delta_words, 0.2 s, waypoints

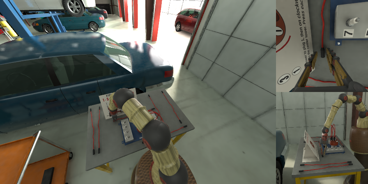R -264 978 523, -13 98 12, 32 15 -93, 36. Base. Camera 1013, 0 71 70, 100 0 0

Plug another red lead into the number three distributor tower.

R down 15 tipaway 0 B500500500
